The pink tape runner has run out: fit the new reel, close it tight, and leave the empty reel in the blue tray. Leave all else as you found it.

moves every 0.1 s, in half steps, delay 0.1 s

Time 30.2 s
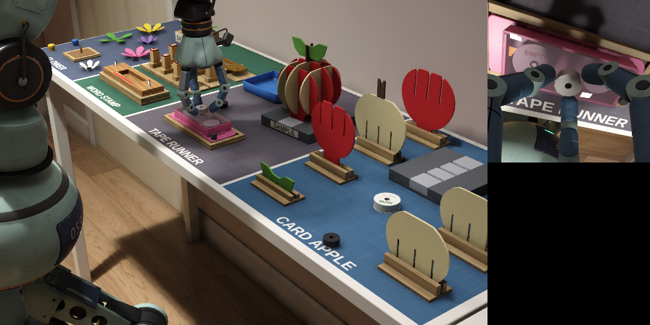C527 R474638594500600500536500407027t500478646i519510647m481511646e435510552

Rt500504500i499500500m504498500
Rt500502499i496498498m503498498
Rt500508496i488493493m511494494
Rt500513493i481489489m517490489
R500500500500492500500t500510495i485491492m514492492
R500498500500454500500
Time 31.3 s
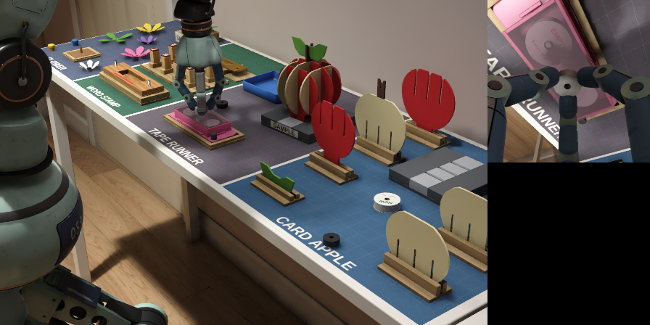C527 R474638594500600500594500467019t500482646i515509646m484508646e435509552

R500498500502390501500
R500498500502390501500
R498500499500390500500m519490489
R500500500499388502500
R500498500499392502500
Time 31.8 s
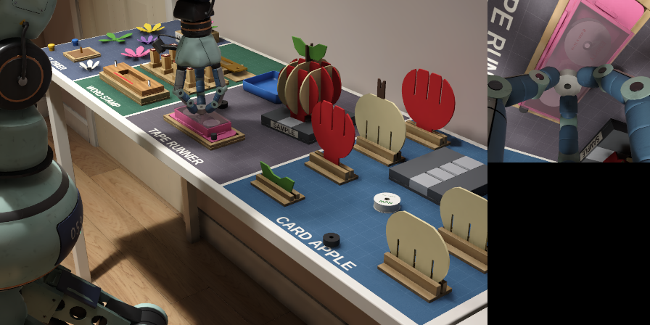C527 R474638594500600500577500564019t500482646i515509646m485509646e435509552

R500498500502388501500
R500500500502390501500
R500500500499390502500
R500498500499392502500
R500498500502388501500
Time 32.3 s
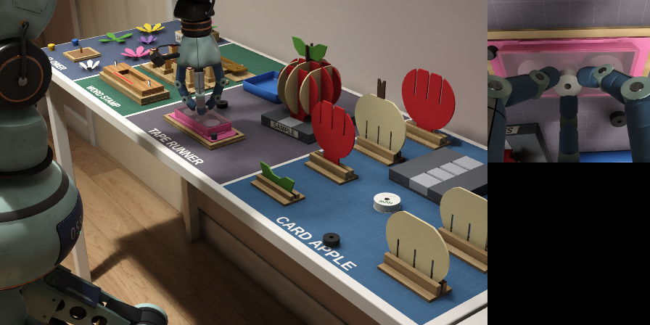C527 R474638594500600500485500599019t500482646i515509646m485509646e435510552

R500498500502388501500
R500500500500390500500
R500500500500390500500
R500498500502390501500
R500498500502388501500
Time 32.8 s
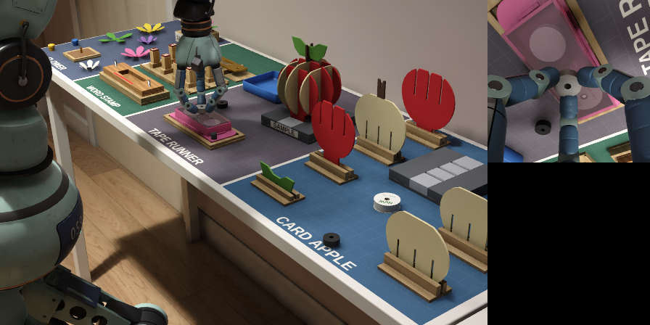C527 R474638594500600500407500538019t500482646i515508646m485509646e435509552

R500500500500388500500
R500500500500390500500i481489489m518488489
R500500500499398502500
R500496500500436500500
R500492500500478500500
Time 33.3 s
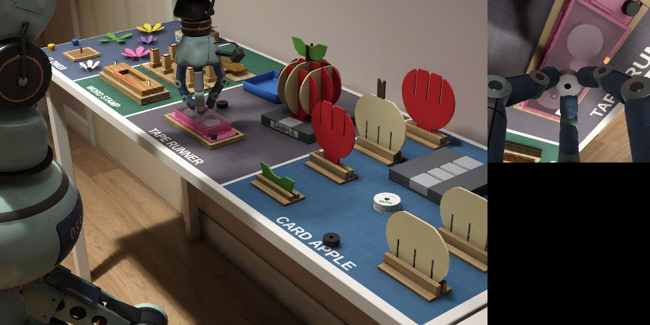C527 R474637594500600499417499444019t500482646i515509646m485509646e435509552

hold
hold
hold
R503486503500516500500
R507472505500536500500
